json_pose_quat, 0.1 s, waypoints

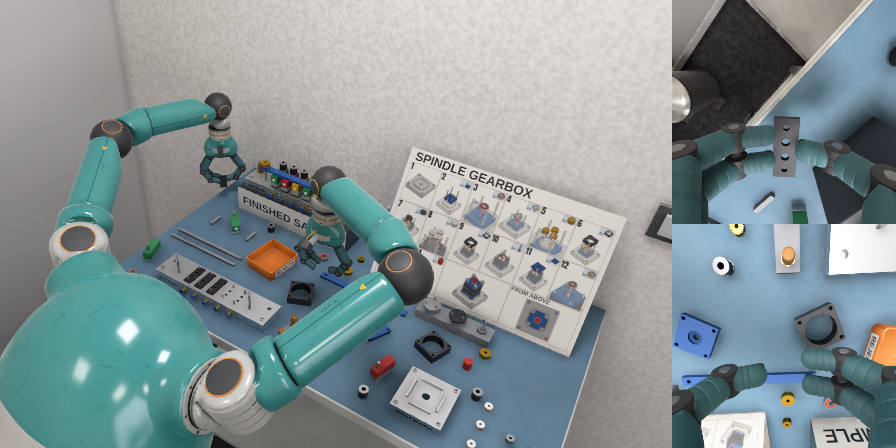R 485 -58 115, 0 0 -100, -19 98 0, 26, tips 0 -22 130, 12 21 131, -12 22 131. L 609 440 50, 0 -1 -100, 76 -64 1, 14, tips 0 17 129, 12 -14 130, -12 -14 131. Base. Camera -267 -682 1014, 62 49 -62, 66 -75 7
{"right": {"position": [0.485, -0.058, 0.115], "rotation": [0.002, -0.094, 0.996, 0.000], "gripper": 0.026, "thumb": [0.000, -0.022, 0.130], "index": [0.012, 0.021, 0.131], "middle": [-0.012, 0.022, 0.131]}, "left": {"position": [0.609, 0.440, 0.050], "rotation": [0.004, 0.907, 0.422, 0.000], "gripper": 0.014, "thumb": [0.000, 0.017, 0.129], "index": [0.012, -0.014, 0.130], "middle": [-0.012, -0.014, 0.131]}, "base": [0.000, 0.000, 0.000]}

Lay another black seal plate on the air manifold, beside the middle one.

{"right": {"position": [0.484, -0.058, 0.115], "rotation": [0.001, -0.090, 0.996, 0.000], "middle": [-0.012, 0.021, 0.131]}, "left": {"position": [0.604, 0.434, 0.075], "rotation": [0.004, 0.907, 0.422, 0.005], "gripper": 0.000, "thumb": [0.000, 0.013, 0.127], "index": [0.012, -0.011, 0.129], "middle": [-0.012, -0.010, 0.129]}}
